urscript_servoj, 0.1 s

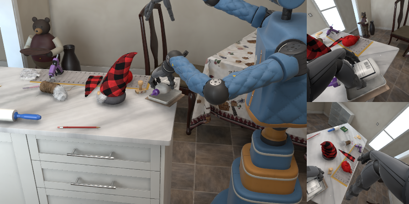R joints 110 20 -70 80 68 -98 55, 591 -91 1272, 0 0 -100, 100 0 0, 96, tips 17 -13 122, 29 106 124, 6 107 125, -18 107 121. L joints 77 31 -77 95 69 -56 44, 547 29 988, -20 -29 -94, -89 45 5, 59, tips 16 -9 124, 27 -84 125, 6 -85 124, -16 -85 121. Torso joints 386. Camera 414 1531 1715, 11 -87 -48, -99 -13 1
servoj([1.9225, 0.3446, -1.2168, 1.3884, 1.1857, -1.7161, 0.9539]) # right
rq_move(0) # right
set_thumb([0.017, -0.013, 0.122]) # right
set_index([0.029, 0.106, 0.124]) # right
set_middle([0.006, 0.107, 0.125]) # right
set_ring([-0.018, 0.107, 0.121]) # right
servoj([1.3488, 0.5458, -1.3450, 1.6573, 1.2110, -0.9857, 0.7619]) # left
rq_move(99) # left
set_thumb([0.016, -0.009, 0.124]) # left
set_index([0.027, -0.084, 0.125]) # left
set_middle([0.006, -0.085, 0.124]) # left
set_ring([-0.016, -0.085, 0.121]) # left
set_torso([0.386])

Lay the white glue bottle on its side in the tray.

servoj([1.3251, 0.5431, -1.3522, 1.6499, 1.1853, -0.9668, 0.7692]) # left
rq_move(138) # left
set_thumb([0.019, -0.040, 0.118]) # left
set_index([0.026, -0.066, 0.123]) # left
set_middle([0.006, -0.075, 0.123]) # left
set_ring([-0.016, -0.081, 0.121]) # left
